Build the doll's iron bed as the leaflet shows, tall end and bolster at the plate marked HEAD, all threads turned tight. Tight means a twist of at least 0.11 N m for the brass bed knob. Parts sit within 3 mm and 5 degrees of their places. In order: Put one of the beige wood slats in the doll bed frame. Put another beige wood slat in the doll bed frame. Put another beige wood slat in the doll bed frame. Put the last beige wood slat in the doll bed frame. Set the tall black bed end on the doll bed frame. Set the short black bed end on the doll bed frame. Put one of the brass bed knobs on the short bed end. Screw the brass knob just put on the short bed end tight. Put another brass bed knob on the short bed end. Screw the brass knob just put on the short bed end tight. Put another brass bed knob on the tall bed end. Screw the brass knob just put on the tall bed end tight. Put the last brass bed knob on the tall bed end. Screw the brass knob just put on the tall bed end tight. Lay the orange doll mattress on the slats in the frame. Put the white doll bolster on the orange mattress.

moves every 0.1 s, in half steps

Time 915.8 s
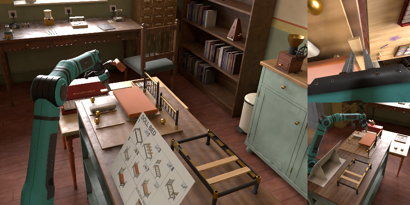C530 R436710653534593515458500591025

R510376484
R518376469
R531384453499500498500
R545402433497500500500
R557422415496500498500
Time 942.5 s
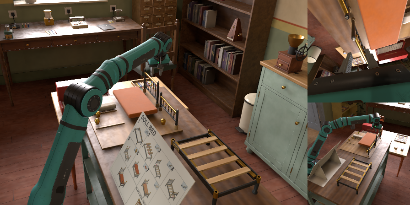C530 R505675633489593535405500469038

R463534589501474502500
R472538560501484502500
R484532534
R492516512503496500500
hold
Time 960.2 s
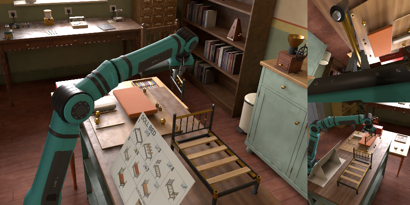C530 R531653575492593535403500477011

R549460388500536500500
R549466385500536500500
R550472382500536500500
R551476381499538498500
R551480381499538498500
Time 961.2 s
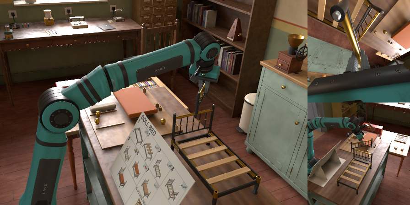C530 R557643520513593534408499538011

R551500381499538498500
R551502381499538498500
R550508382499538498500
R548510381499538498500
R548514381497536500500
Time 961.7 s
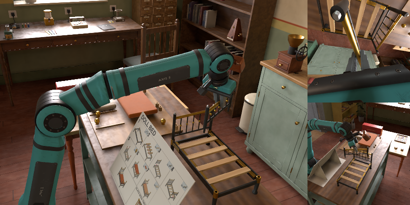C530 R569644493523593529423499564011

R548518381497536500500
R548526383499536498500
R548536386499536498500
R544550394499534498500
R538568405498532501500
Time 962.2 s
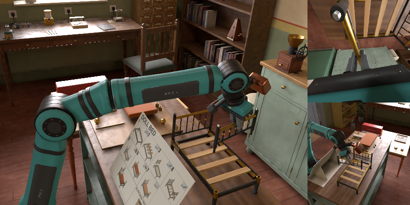C530 R581652466530593521444499583011

R531588422499526498500
R524600438499520498500
R515606459499512498500
R508600475498508501500
R502578487
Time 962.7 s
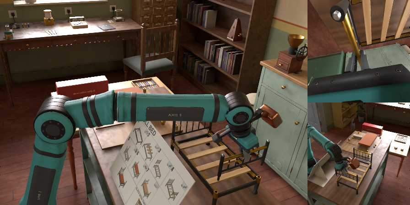C530 R586674453532593516457500590011

R499552496
R496524498
R496506501
hold
hold
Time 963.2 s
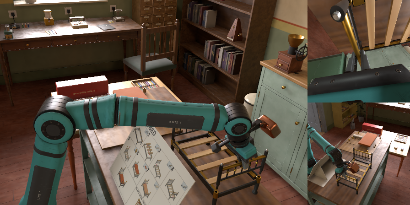C530 R587681452532593515458500591011

hold
hold
R495496504
hold
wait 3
R496504501
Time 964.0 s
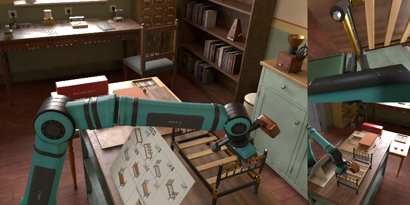C530 R586682453532593515458500591011

R496514501502500499500
R496522501
R497524500
R497526500
R498524501
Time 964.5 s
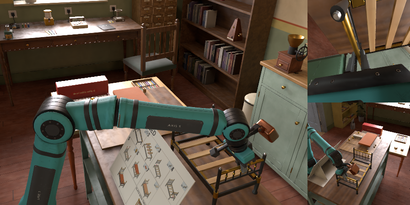C530 R586687453533593516458499591011

R497522503
R496518501
R496510501
hold
hold
R497500500500500500524
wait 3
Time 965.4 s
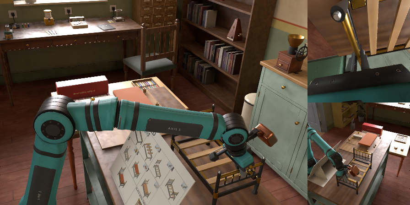C530 R586691453533593516458499591011

hold
hold
hold
hold
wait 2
R494486500
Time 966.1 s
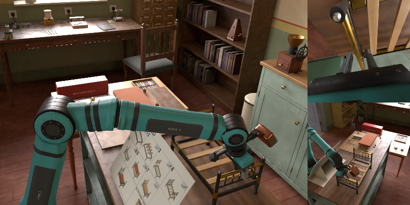C530 R586691453533593516458499591035

R487472498
R482454494
R475438495500498500500
R464422504499494498500
R454412520496488498507
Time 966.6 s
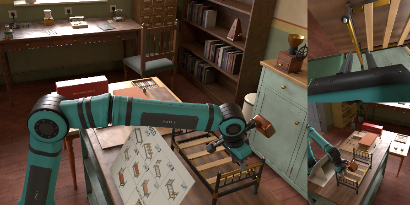C530 R581679452533593516456500590036

R445412546495480497500
R440422569492472496500
R442442586492468496500
R445456593490466495500
R454474586493468495500
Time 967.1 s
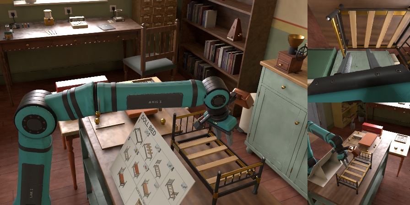C530 R569665469532593517437508577042

R462482576495472497500
R462488576495472497500
R460490589493470495500
R455492601492466496500
R448492609489462496500
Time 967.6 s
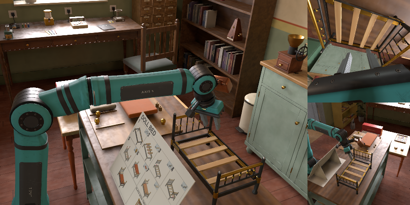C530 R560663489531593519421514559042

R446496613487460498500
R445498615489458499500
R446504613490458501500
R446508613488458502500
R446512613488458502500
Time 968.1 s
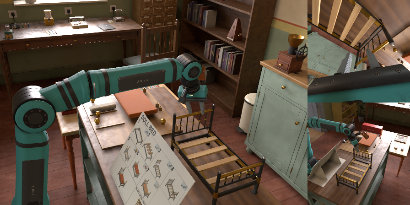C530 R549664512526595519407519531042

R445514615487458503500
R445518612485460504500
R447520610485460504500
R447524610487458506500
R447528608486458509500
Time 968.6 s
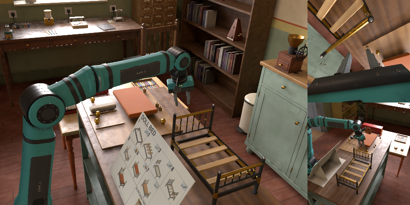C530 R535669541517598514402518494042

R447534608485458510500
R448536606485460510500
R450544602486462512500
R451554597486462512500
R456570587488466510500
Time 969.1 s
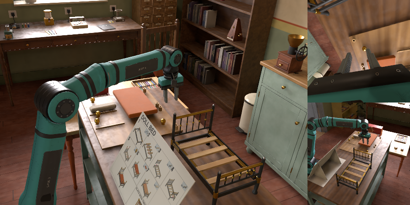C530 R524680564506600505408508462042

R461582578489470509500
R469594563494476508500
R476604549495480507500
R483606533497486505500
R490598519498492504500
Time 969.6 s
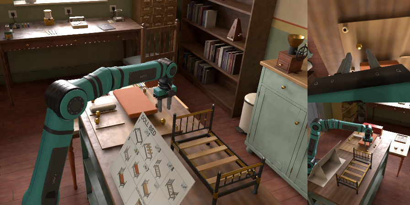C530 R518703577501600500416501446042

R494574508
R497550500
R499524498
R500508497500500500500
hold
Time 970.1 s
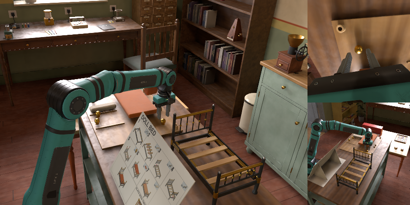C530 R517712578500600500416500446042

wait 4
R500496494
hold
hold
hold
R500508497
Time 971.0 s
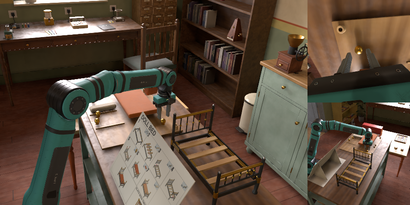C530 R518712577500600500416500446042

R500520497
R500532497
R499538498
R499536498
R499528498
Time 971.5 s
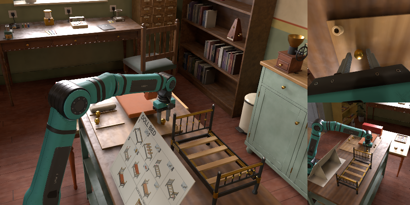C530 R518720577500600500416500446042

hold
R499504496
hold
hold
hold
R499496498500500500460
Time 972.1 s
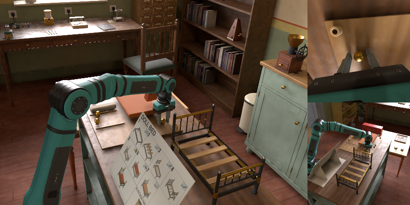C530 R518721577500600500416500446042

R499496498500500500460
R499498498500500500465
hold
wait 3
R499486498
R500470497
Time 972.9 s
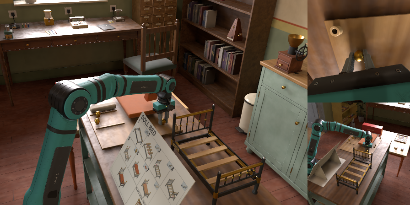C530 R518721577500600500416500446026

R500446497
R500428494502500499500
R507406489503498497500
R513390481503496497500
R524384469505494496500
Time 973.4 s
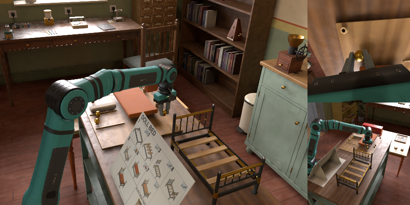C530 R519704576501600501417501445026

R533386459505492493500
R544396444508490491500
R554408434508488488500
R562422424511488485500
R568432416510486484500
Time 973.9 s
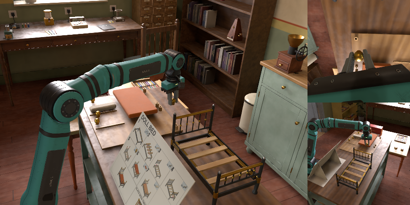C530 R529682564508599508422511439026

R571442411509486482500
R574448408506484479500
R574452408505484478500
R575456406503484479500
R575460406500484482500
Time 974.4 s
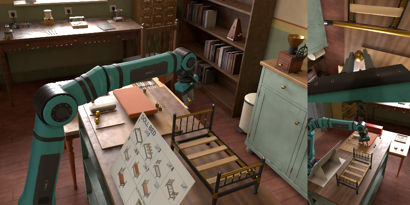C530 R547670544521597515433525430026

R575462403497484484500
R575466403495486488500
R576470401494486490500
R575474400491486492500
R575476400488484495500
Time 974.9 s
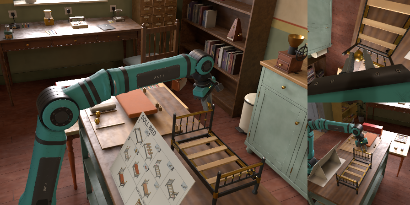C530 R563663524527595516444529423026

R572480400487484498500
R572486400486484502500
R573488397485484504500
R573492397485484507500
R571496398486484512500
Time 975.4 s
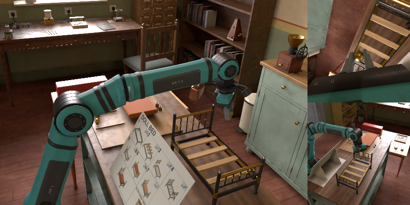C530 R582660498524597510456520413026

R570498399486484514500
R570502399486484517500
R570506399487484519500
R569516402488484520500
R566526405491484521500
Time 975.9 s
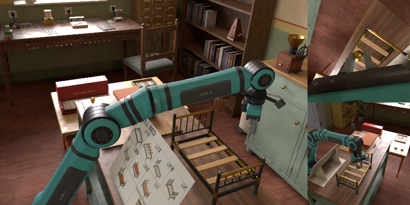C530 R597660478512599504465508407026

R557544418494486518500
R542556435496490514500
R525554461496494508500
R510540481
R500520494498498501500
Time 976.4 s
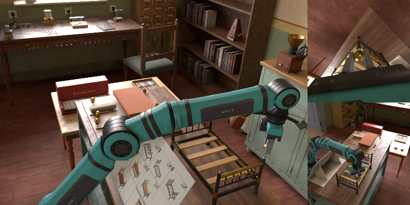C530 R608672462500600500474500404026

hold
hold
hold
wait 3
R495498504
hold
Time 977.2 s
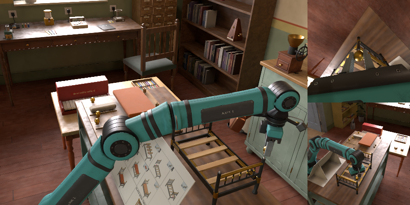C530 R608674462500600500474500403026

R495496504
hold
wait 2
R496500498
R494504500
R494510500
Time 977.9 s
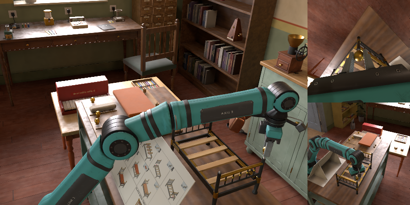C530 R608674462500600500474500403026

R496512501
R497514503
R497516503
R498514501
R497512500
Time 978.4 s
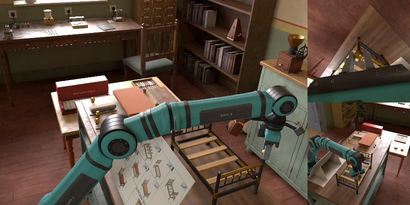C530 R608678462500600500474500403026

hold
R496502501
hold
hold
R497500500500526500500
R497500500500554500500
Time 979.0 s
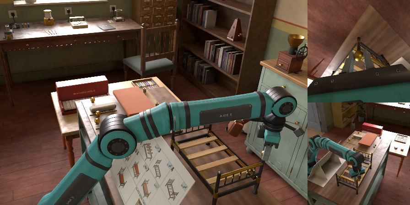C530 R608679462500600500473500404026

R497500500500586500500
R497500500502606499500
R497500500502618499500
R497500500502622499500
R498500501502622499500
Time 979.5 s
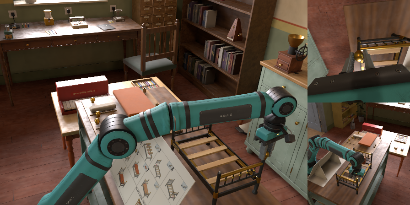C530 R608679462500600500410500456026

R498500501502622499500
R498500501502622499500
R498500501502622499500
R498498501500622500500
R498498501500622500500
